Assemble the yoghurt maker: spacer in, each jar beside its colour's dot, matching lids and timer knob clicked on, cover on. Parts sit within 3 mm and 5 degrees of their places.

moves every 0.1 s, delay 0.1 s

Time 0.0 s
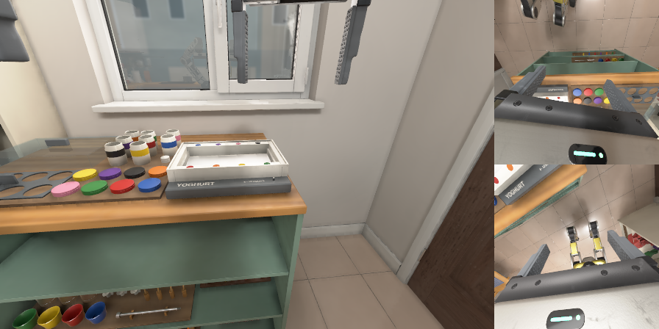C526 R511503318500600500599500483110e545473259 L435498299500600500401500517110e399477247 E509526

hold
R500498500 L500498500
R500494500e500494500 L500494500e500494500
R500488500e501486500 L500488500e499487500
R500482500e501481500 L500482500e499481500
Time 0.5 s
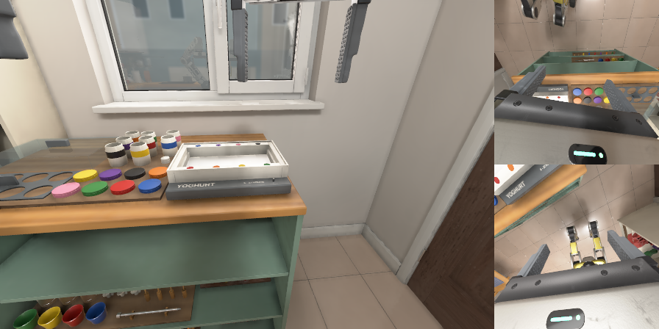C526 R511503318500600500599500483110e545473259 L435498299500600500401500517110e399477247 E509526

R500477500e499480501 L500477500e501479500
R500474500e498481502 L500474500e503478500
R500477500e499481501 L500477500e502479500
R500480500e499480500 L500480500e500480500
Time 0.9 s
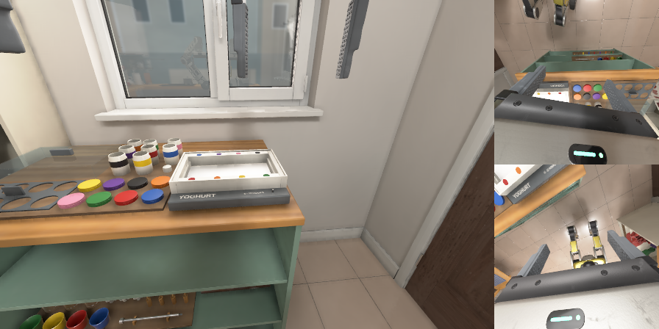C526 R511502318500600500599500483110e544474260 L435496299500600500401500517110e400477247 E509526

R500481500e500480500 L500481500e499480500
R500480500e500480500 L500480500e500480500
R500479500e500480500 L500480500e500480500
R500479500e500480500 L500480500e500480500
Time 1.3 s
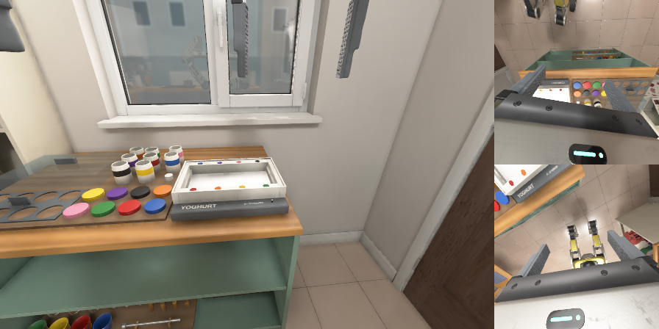C526 R511501318500600500599500483110e544474260 L435496299500600500401500517110e400477247 E509526

R500482500e500480500 L500481500e499480500
R500481500e500480500 L500480500e500480500
R500480500e500480500 L500480500e500480500
R500480500e500480500 L500481500e500480500
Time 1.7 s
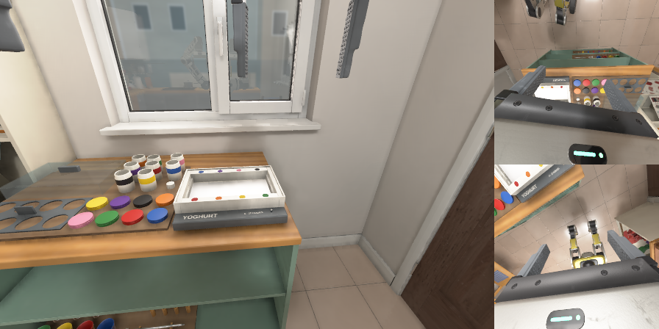C526 R511502318500600500599500483110e544474260 L435496299500600500401500517110e400477247 E509526

R500481500e500480500 L500481500e500480500
R500481500e500480500 L500481500e499480500
R500483500e501479499 L500482500e498481500
R500487500e502479498 L500487500e497483499
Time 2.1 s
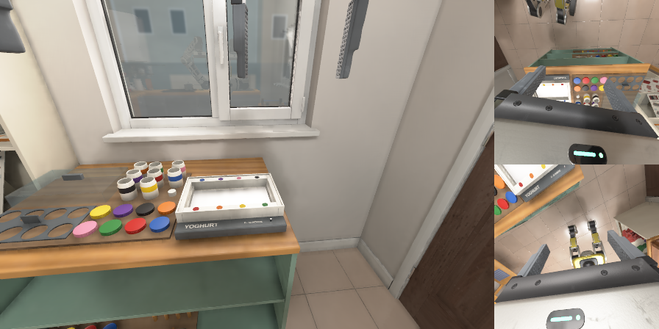C526 R511502318500600500599500483110e544474259 L435497299500600500401500517110e400477247 E509526

R500493500e502487499 L500493500e498489499
hold
hold
hold
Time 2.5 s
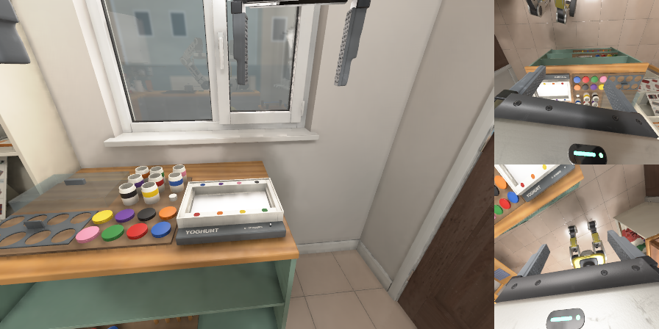C526 R511504318500600500599500483110e545473259 L435498299500600500401500516110e399477246 E509526

R500499500 B501500504
B504500511
B507500520
B509500528
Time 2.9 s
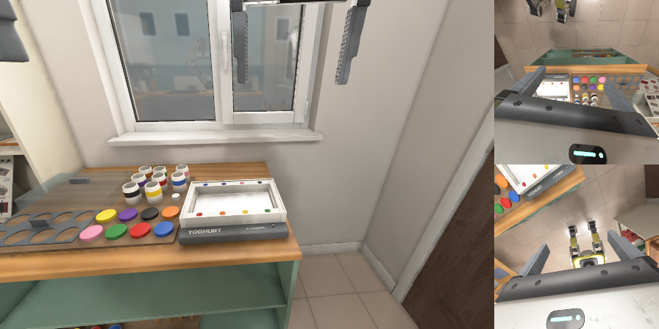C526 R511503318500600500599500483110e545473258 L435498299500600500401500517110e399477247 E509526

B511500536
B514501543
R499500500 L499500500 B516501549
B518501555
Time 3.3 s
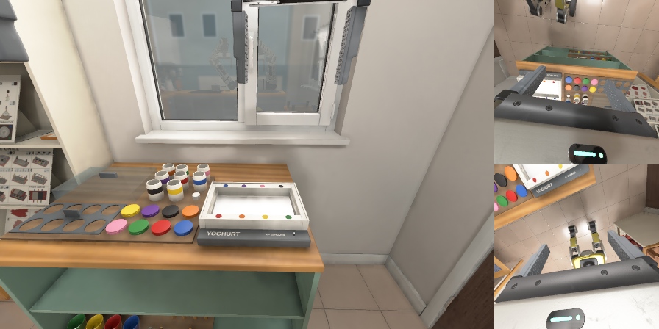C526 R511503318500600500599500483110e545473259 L435498299500600500401500517110e399477246 E509526

B520501561
B522501567
B523501571
R499500501 B524502574
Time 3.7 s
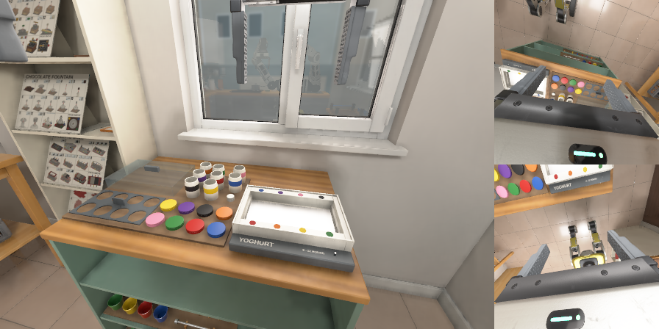C526 R511504318500600500599500483110e545473259 L435498299500600500401500517110e399477246 E509526

B525502577
L499500499 B526502580
B526502581
B526502581
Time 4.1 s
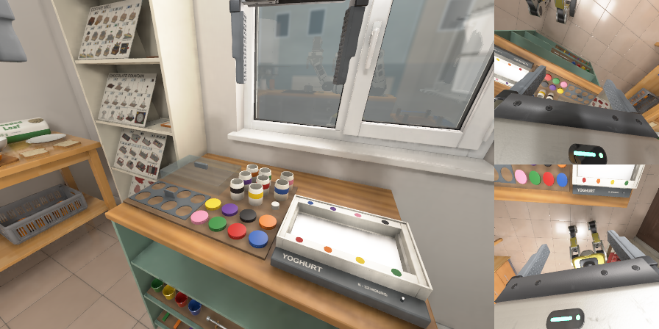C526 R511504318500600500599500483110e544474259 L435498299500600500401500517110e399478246 E509526

B526502581
B526502580
B525502578
B524502575
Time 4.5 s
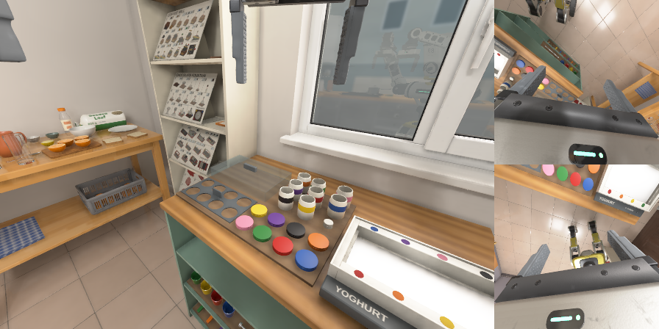C526 R511504318500600500599500483110e545474256 L435498299500600500401500517110e399478248 E509526

B523501571
B522501567
B521501562
B519501556
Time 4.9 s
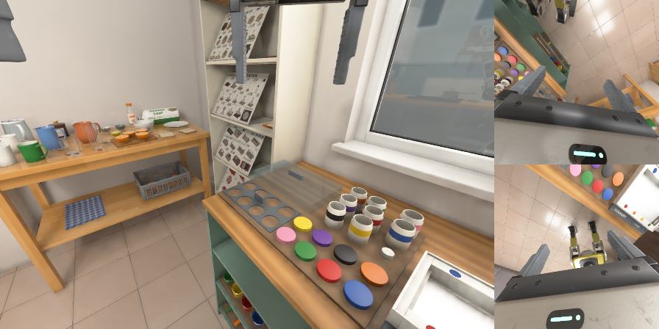C526 R511504318500600500599500483110e545474257 L435498299500600500401500517110e399478247 E509526

B516501550
R501499499 L501499500 B514501544
B512500537
B509500529
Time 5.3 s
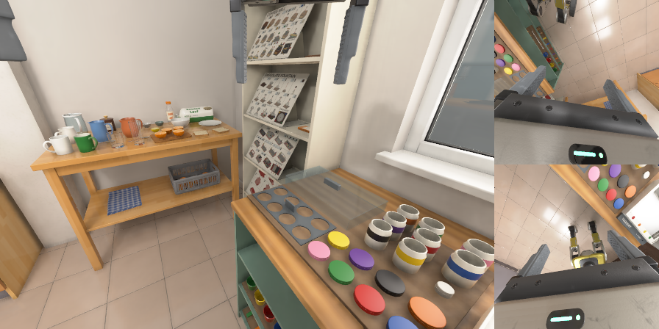C526 R511503318500600500599500483110e545474258 L435498299500600500401500517110e399478247 E509526

B506500521
L500500500 B504500513
R501500499
B500500497
